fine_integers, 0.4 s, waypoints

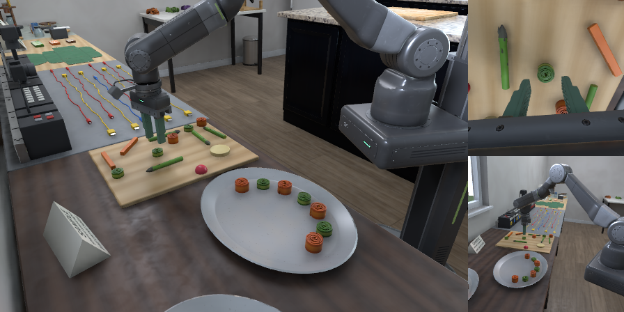R 725 -54 69, 0 0 -100, 64 -77 0, 42. Camera 631 793 461, -12 -87 -49, -99 15 -2
72519,-5424,6898,29502,10748,-29,4225

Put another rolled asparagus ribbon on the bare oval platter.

72519,-5420,2763,29499,10746,-46,4225
